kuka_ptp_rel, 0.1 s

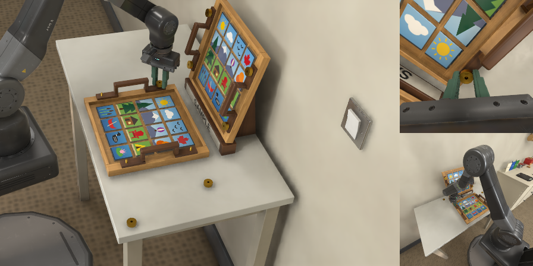R joints -10 46 86 0 48 155, 573 27 871, 0 0 -100, -57 82 0, 23. Torso joints 455. Base. Camera -175 -1270 2019, 43 60 -67, 85 -52 8

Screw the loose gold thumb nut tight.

PTP_REL {A1 0.00, A2 0.00, A3 -0.01, A4 0.01, A5 0.02, A6 1.18}
GRIP(33.4)
